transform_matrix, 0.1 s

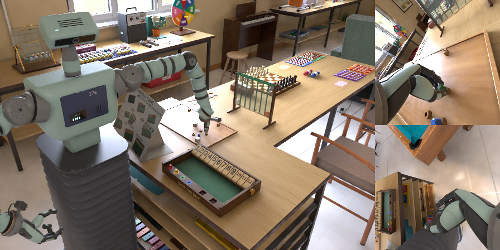R 420 -293 261, -33 91 -27, 53 -6 -85, 28, tips 13 11 104, 13 67 105, 5 37 62. L 90 686 34, 0 -1 -100, 70 -71 1, 7, tips 13 -30 104, 20 -51 105, 5 -48 105. Base. Camera 1163 -469 973, -63 59 -50, 68 73 1
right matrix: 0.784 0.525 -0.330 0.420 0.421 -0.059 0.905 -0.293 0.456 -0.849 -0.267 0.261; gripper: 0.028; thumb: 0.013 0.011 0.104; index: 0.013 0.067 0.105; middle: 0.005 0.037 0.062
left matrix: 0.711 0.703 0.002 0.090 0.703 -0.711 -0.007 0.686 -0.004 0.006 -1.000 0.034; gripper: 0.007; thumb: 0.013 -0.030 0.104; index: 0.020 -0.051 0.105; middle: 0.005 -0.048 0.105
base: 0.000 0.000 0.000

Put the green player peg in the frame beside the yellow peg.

right matrix: 0.784 0.525 -0.330 0.420 0.421 -0.058 0.905 -0.293 0.456 -0.849 -0.267 0.261; gripper: 0.029; middle: 0.005 0.037 0.063
left matrix: 0.711 0.703 0.001 0.091 0.703 -0.711 -0.007 0.686 -0.004 0.006 -1.000 0.045; gripper: 0.000; thumb: 0.014 -0.038 0.102; index: 0.019 -0.047 0.104; middle: 0.005 -0.045 0.104
